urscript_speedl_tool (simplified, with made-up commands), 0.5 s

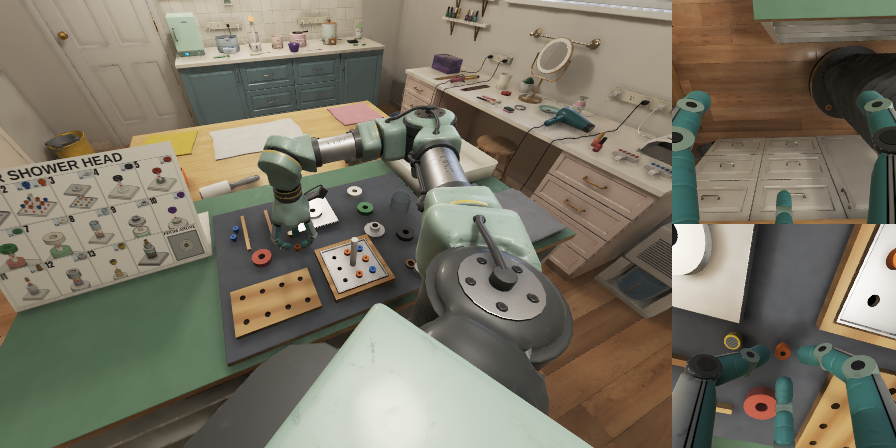R -102 498 434, 0 100 0, 13 0 -99, 31, tips 0 -24 146, 20 12 146, -20 12 146. L -489 295 -140, 0 100 0, 63 0 77, 142, tips 0 82 147, 71 -41 147, -71 -41 147. Base. Head -51 45. Camera 556, 0 71 71, 100 0 0

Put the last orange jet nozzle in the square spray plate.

right: speedl(in_tool([0.000, -0.001, 0.032, -0.01, 0.01, -0.27]), a=5)
right: rq_move(210)
right: set_thumb([0.000, -0.002, 0.003])
right: set_index([0.006, 0.003, 0.004])
right: set_middle([-0.008, 0.004, 0.003])
left: speedl(in_tool([0.000, 0.000, 0.000, 0.00, 0.00, 0.00]), a=5)
left: rq_move(0)
left: set_thumb([0.000, 0.000, 0.000])
left: set_index([0.000, 0.000, 0.000])
left: set_middle([0.000, 0.000, 0.000])
set_base([0.000, 0.000, 0.000])
set_head([0.00, 0.00])
